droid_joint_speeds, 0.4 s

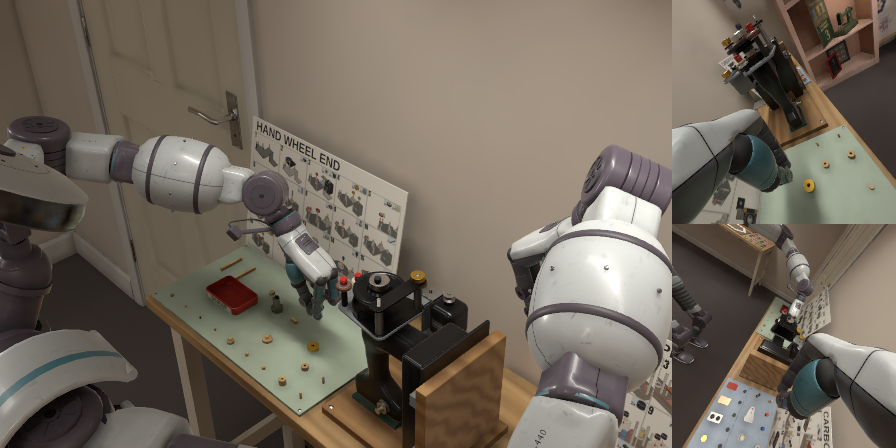R joints 126 66 -77 90 117 -94 -53, 675 -411 1179, -2 -17 -99, 11 98 -17, 0, tips 21 49 152, 25 66 155, 9 55 85. L joints 110 52 -96 103 107 -46 -39, 692 120 872, 0 -4 -100, -18 98 -4, 0, tips 22 -48 154, 25 -66 155, 8 -54 93. Torso joints 425. Base. Camera -111 -908 1948, 54 63 -56, 75 -67 -4

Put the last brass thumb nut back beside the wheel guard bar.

[0.00, 0.00, 0.00, 0.00, 0.00, 0.00, 0.00, 1.00, 0.000, 0.000, 0.000, 0.000, 0.000, 0.000, 0.000, 0.000, 0.000, -0.07, -0.01, 0.01, -0.05, 0.00, 0.02, -0.07, 0.83, 0.000, 0.056, 0.001, -0.009, -0.064, 0.001, 0.000, 0.000, 0.000, 0.000, 0.000, 0.000, 0.000]
